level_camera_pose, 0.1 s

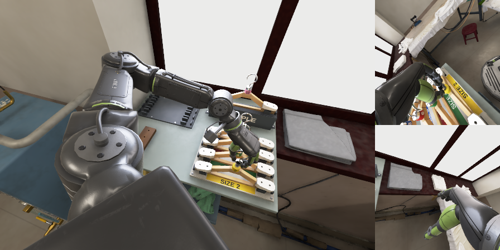R 516 246 154, 0 100 0, 81 0 59, 96, tips 15 -12 123, 21 106 124, 4 106 125, -13 107 122, -28 104 102. L 177 500 287, 1 100 -1, -85 1 52, 18, tips 15 -29 125, 24 -62 126, 6 -61 125, -10 -43 56, -22 -42 51. Base. Head 54 48. Camera 645, 0 74 67, 100 0 0
R629561288500600500581500559096t500500500i500500500m500500500r500500500l500500500 L544625322501600499415501552018t500500500i500500500m500500500r500500500l500500500 B500500500 E500500

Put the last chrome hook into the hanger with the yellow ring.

L544626322501600498414501551002t501490498i499507498m500503499
